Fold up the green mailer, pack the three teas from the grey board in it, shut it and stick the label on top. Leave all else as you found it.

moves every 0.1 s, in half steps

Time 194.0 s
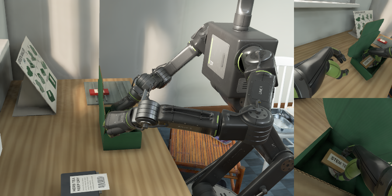C525 R483673544500600500402500478074t516502624i524592625m507590625r490541559l478540553e527645621 L488640487508576564599500487028t515475625i524432625m506431626r490460566l479461560e583604442

R502440502m499500500l501500503
R500430502t500502500r500500504l500500503
R502420502i500499500m500499500r500500502l500500502e463460491
R502418502r500500502e454448496
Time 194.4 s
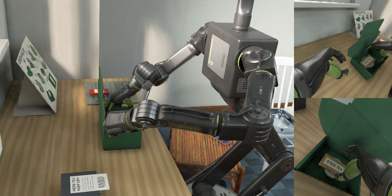C525 R483659544500600500402500478073t515503624i524591626m506590625r490541564l478540557e522639619 L488640487508576564599500487028t515475625i524432625m506431626r490460566l479461560e583604442

R499446504
R502480502r500500501l501500501
hold
hold
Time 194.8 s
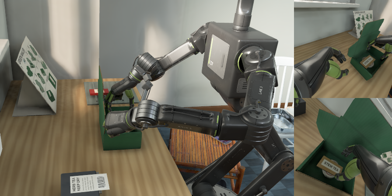C525 R483652544500600500402500478072t515503624i524590626m506590625r490541565l479540559e518635619 L488640487508576564599500487028t515475625i524432625m506431626r490460566l479461560e583604442

R500490547500514500500t500496500i500505500m500505500
R498482591500530500500
R495480609500538500500
R493484606500538500500
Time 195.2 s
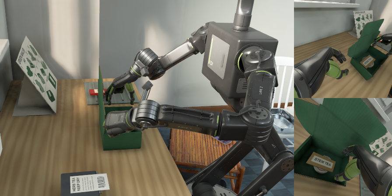C525 R482650556500600500400500492080t515500624i524595626m506594625r490541566l479540559e519636627 L488640486508576564599500487028t515475625i524432625m506431626r490460566l479461560e583604441

R492486602500538500500t500499500e501490561
R488488599500538500500e484454580
R485488597502538500500e474430589
R483490594502538498500e481428582
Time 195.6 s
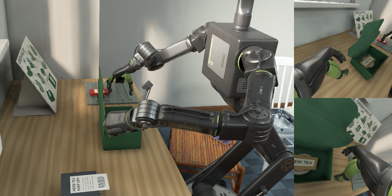C525 R480647580499600500403499524081t515499624i524595626m506595625r490541566l479540559e517628644 L488640486508576564599500487028t515475625i524432625m506431626r490460566l479461560e583604442

R480494590500536498500e494440570
R478494588500536500500e502450559
R477496583500536500500e507464550
R473498581500538500500e509470540
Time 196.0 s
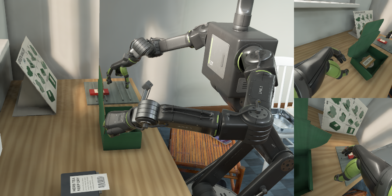C525 R475646599500600500413500549081t515499624i524595626m506595625r490541566l479540559e517618657 L488640487508577564599500487028t515475625i524432625m506431626r490460566l479461560e583604442

R470500578500538500500e508476532
R469502574500536498500e508480526
R465506571502536498500e504476523
R461506568502536500500e499466518
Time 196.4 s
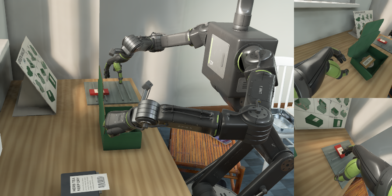C525 R468647615501600500430501572081t515499624i524595626m506595625r490541566l479540559e519612664 L488640487508577564599500487028t515475625i524432625m506431626r490460566l479461560e583604442

R458510566502536500500e498470514
R456512563500536502500e495484503
R453514561500536502500
R449514558500536500500
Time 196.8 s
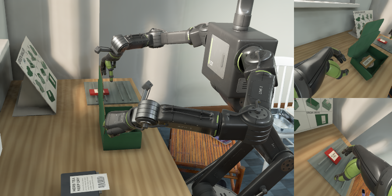C525 R459649627500600500449500586081t515499624i524595626m506595625r490541566l479540559e518608665 L488640487508577564599500487028t515475625i524432625m506431626r490460566l479461560e583605442

R448516554500536500500
R451518548502534502500
R470510529502522502500
R490502510
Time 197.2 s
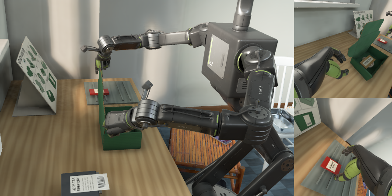C525 R448653638500600500473500596081t515499624i524595626m506595625r490541566l479540559e515609660 L488640487508577564599500487028t515475625i524432625m506431626r490460566l479461560e583605441

hold
hold
hold
hold
R502498498
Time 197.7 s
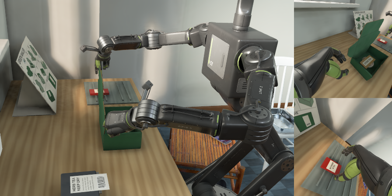C525 R448653638500600500474500597081t515499624i524595626m506595625r490541566l479540559e515609660 L488640487508577564599500487028t515475625i524432625m506431626r490460566l479461560e583605441

R502498498
hold
hold
R500534500
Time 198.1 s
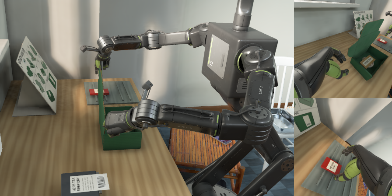C525 R448654638500600500474500597081t515499624i524595626m506595625r490541566l479540559e515609660 L488640487508577564599500487028t515475625i524432625m506431626r490460566l479461560e583605441

R500568500
R502574502
R502560502e502518490
R502548500
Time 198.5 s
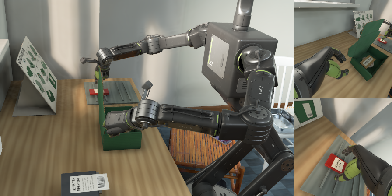C525 R447669638500600500474500597081t515499624i524595626m506595625r490541566l479540559e516615658 L488640487508577564599500487028t515475625i524432625m506431626r490460566l479461560e583604441

R502538500
R502532500
R502524500
R502510500
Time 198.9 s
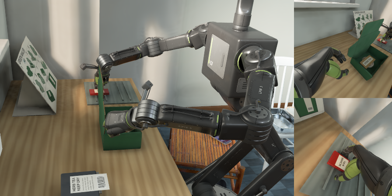C525 R447676638500600500474500597081t515499624i524595626m506595625r490541566l479540559e517617657 L488640487508577564599500487028t515475625i524432625m506431626r490460566l479461560e583604441

R502502500
hold
hold
Rt500506500i500495500m500494500
Rt500512500i500489500m500488500
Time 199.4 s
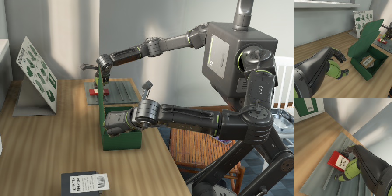C525 R447676638500600500474500597076t515501624i524592626m506592625r490541566l479540559e517618657 L488640487508577564599500487028t515475625i524432625m506431626r490460566l479461560e583604441

Rt500512500i500489500m500488500
Rt500511500i500490500m500488500
Rt500510500i500489500m500499500
Rt500505500i500493500m500499500
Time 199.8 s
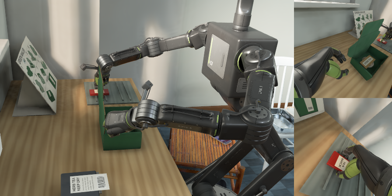C525 R447676638500600500474500597054t515512625i524581626m506581626r490541566l479540559e517618657 L488640487508577564599500487028t515475625i524432625m506431626r490460566l479461560e583604442

Rt501514498i499495499m500492498r500500499
Rt503532493i498486498m500483496r500500497l500500498
Rt504544486i498479495m499478493
Rt504542487r500500497l501500497
Rt504544484i498475494m499475492r500500497
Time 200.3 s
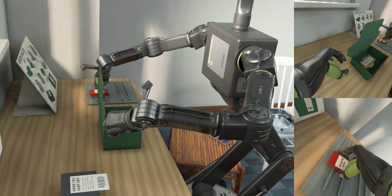C525 R447676638500600500474500597050t515515624i524580625m506580625r490541563l479540557e517618657 L488640487508577564599500487028t515475625i524432625m506431626r490460566l479461560e583604442

Rm500476493l501501498
Rt504545484r500500497l500500498
R502492500
R502468502t504543485i497477495m499477493r500501497l500500498
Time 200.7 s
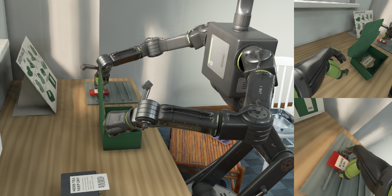C525 R447676638500600500474500597049t515515624i524579625m507579625r490540559l479540554e517617657 L488640487508577564599500487028t515475625i524432625m506431626r490460566l479461560e583604441

R502440500t504541487i497478496m499478494l500501498
R505434497500498500500t504538488i498480496m499480494r500501498l500501498
R512444490500492500500t504537490m499480495r499501498
R522450480500484500500t503536490i499481497m499481495l500501499
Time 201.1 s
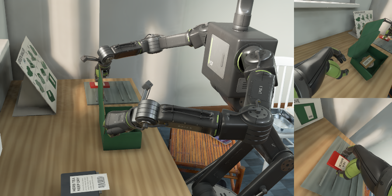C525 R448664637500600500471500596050t515515624i524580625m506579625r490542557l479541552e517613660 L488640487508577564599500487028t515475625i524432625m506431626r490460566l479461560e583604441

R532452469500476500500t503535490r500501499l500501499
R540454458500470500500r500501499e506482521
R545456451500464498500e507484519
R548462448500462498500e505488515
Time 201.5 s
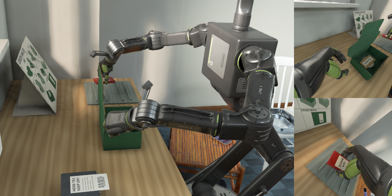C525 R456654629500600500451500587050t515515624i524580625m506579625r490543556l478542551e519610664 L488640487508577564599500487028t515475625i524432625m506431626r490460566l479461560e583604441

R549468444498462500500t503536490e504490511
R547472443498462500500
R543476441500462498500
R542480438500462498500
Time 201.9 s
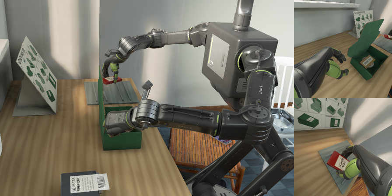C525 R465649618500600500431500572050t515515624i524580625m506579625r490543556l478542551e519609666 L488640487508577564599500487028t515475625i524432625m506431626r490460566l479461560e583604442

R542482434498462500500
R539486432498462500500
R535490429500462500500
R530494422500462500500e479500468
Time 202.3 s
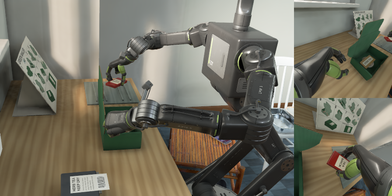C525 R474646601500600500411500546050t515515624i524580625m506579625r490543556l478542551e517610662 L488640487508577564599500487028t515475625i524432625m506431626r490460566l479461560e583604442

R527498417498462500500
R524500411498464500500
R523500407500464500500
R520502400500464500500
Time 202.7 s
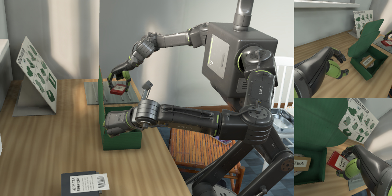C525 R478646584500600500403500524050t515515624i524580625m506579625r490543556l478542551e512611651 L488640487508577564599500487028t515475625i524432625m506431626r490460566l479461560e583604442

R519504396498464500500e477504435
R515508395498464500500e480500429
R513510395500464500500e483502426
R511514392500466502500e487506423
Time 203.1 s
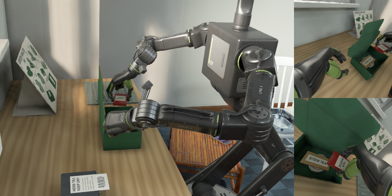C525 R482648561501600500400501496050t515515624i524580625m506579625r490543556l478542551e507612636 L488640487508577564599500487028t515475625i524432625m506431626r490460566l479461560e583604442

R508516400498470502500e492506430
R505508438498480500500
hold
hold
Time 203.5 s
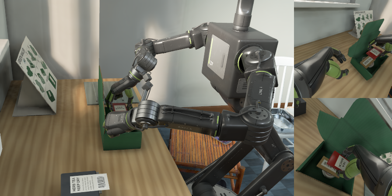C525 R483651543500600501402501478050t515515624i524580625m506579625r490543556l478542551e506612625 L488640486508576564599500487028t515475625i524432625m506431626r490460566l479461560e583604441

R501498506
Rt502536490m500481495
hold
R504512503
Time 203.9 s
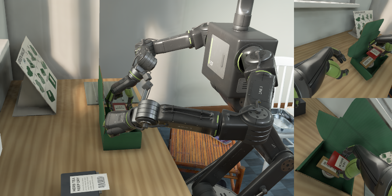C525 R483651544500600500402500478050t515515624i524580625m506579625r490543556l478542551e506612626 L488640487508577564599500487028t515475625i524432625m506431626r490460566l479461560e583604441

R505536507
R504558509
R503570507
R501566504
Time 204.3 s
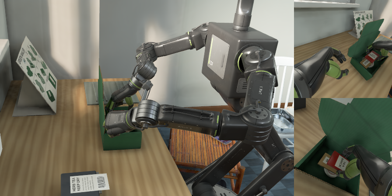C525 R483662545500600500402501478050t515515624i524580625m506580625r490543556l478542551e508618627 L488640487508577564599500487028t515475625i524432625m506431626r490460566l479461560e583604441

R502554502
R502536500
R502522500e504506499
R502512502
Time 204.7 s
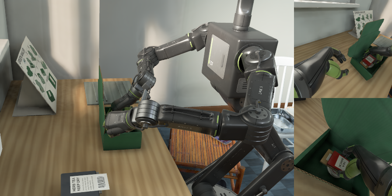C525 R483672545500600500402500478050t515515624i524580625m506580625r490543556l478542551e510622627 L488640487508577564599500487028t515475625i524432625m506431626r490460566l479461560e583604442

hold
hold
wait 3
R502496502
R501496504
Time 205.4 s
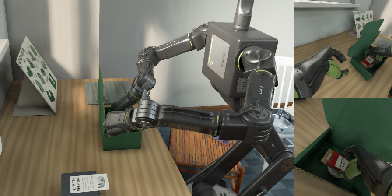C525 R483673545500600500402500478050t515515624i524580625m506580625r490543556l478542551e511622627 L488640487508576564599500487028t515475625i524432625m506431626r490460566l479461560e583604442

hold
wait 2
R502496502t501519497i499490499m500490498
Rt499500500i500499500m500499500
R502494502t500498500i500502500m500502500
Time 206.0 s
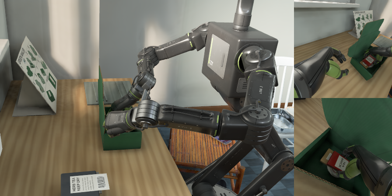C525 R483672545500600500402500478051t514513625i524580625m507580626r490543556l478542551e511622628 L488640487508576564599500487028t515475625i524432625m506431626r490460566l479461560e583604442

R502494502t500497500i500505500m500504500
R502494502t501490499i500511500m500511500r500499502l500499501
R502492502t501488500i500512500m500512500r500497503l501497503
R502480502t501493500i499504500m500505500r500498506l500499504
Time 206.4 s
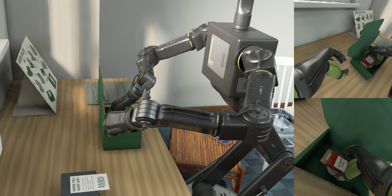C525 R483671545500600500402500478071t515504624i525590626m507590626r490541557l478541552e510622628 L488640487508576564599500487028t515475625i524432625m506431626r490460566l479461560e583604442

R502464502t500499500r500499504l500499503
R500450502t500503500r500500503l500501504
R500440502r500500502l501499504e486470498
R502432502m500499500r500500502l501499504e484464497
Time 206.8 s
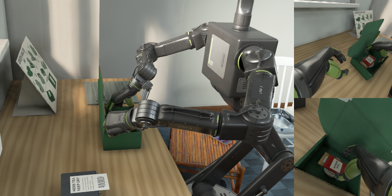C525 R483660545500600500402500478071t515504624i524589626m507590626r490540563l478539558e508618628 L488640487508576564599500487028t515475625i524432625m506431626r490460566l479461560e583604442

R502428502r500500502
R502452502r500500502
Rr500500502
Rr500500502
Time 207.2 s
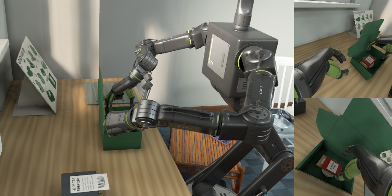C525 R483652545500600500402500478070t515504624i524589626m507589626r490540565l479539560e506613627 L488640487508576564599500487028t515475625i524432625m506431626r490460566l479461560e583604442

hold
hold
hold
R502494502 L502492502e498492500
R502480502e500482500 L502478502e498476500
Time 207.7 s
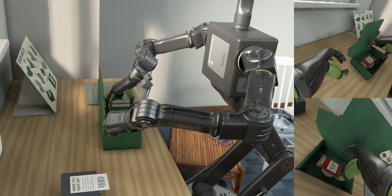C525 R483652545500600500402500478070t515504624i524589626m507589626r490540566l479539560e506613627 L488640487508576564599500487028t515475625i524432625m506431626r490460566l479461560e583604441

R502462502e500464500 L502462502e498462500
R500452502e498454500 L502452502e498456500
R502454502e498458498 L502454502e498460500
R502460502e500464498 L502460502e498464502
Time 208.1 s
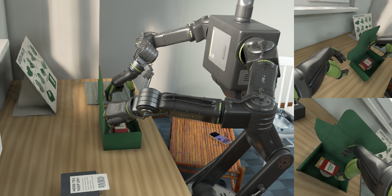C525 R483643545500600500402500478070t515504624i524589626m507589626r490540566l479539560e506604627 L488631486508576564599500487028t515475625i524432625m506431626r490460566l479461560e583595441

R502472502e502472500 L502472502e498472502
hold
R502500502
hold
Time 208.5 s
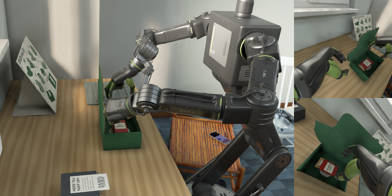C525 R483640545500600500402500478070t515504624i524589626m507589626r490540566l479539560e506601627 L488628486508576564599500487028t515475625i524432625m506431626r490460566l479461560e583591441

hold
hold
R501454514497500506500t500511500i500490500m500489500
R500410524496500511500t500512500i500489500m500488500
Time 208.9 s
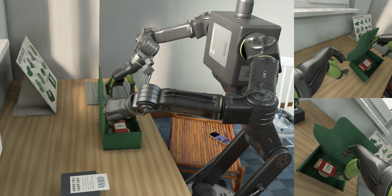C525 R483633546497600499402497478060t515509625i524584626m507584626r490540566l479539560e506600628 L488628486508576564599500487028t515475625i524432625m506431626r490460566l479461560e583591441

R497392528498500512500t500511500i500489500m500488500
R491396525499500508500t500504500i500495500e486442508
R477398516499500506500t500502500i500495500m500496500
R464402510499500506500t500503500i500496500
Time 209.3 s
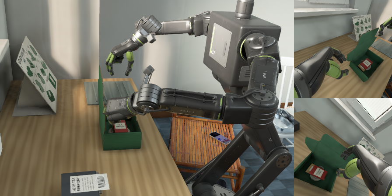C525 R479611550491600498403491478043t515517624i524575626m506574626r490540566l479539560e503588631 L488628487508577564599500487028t515475625i524432625m506431626r490460566l479461560e583591441

R448426505t500504500
R437452503i500497499m500498499
R429478499t500509498i500495499m500495498r500501498l500501498
R427492497500500498500t500501500i500501500m500500499r500501500l500501500
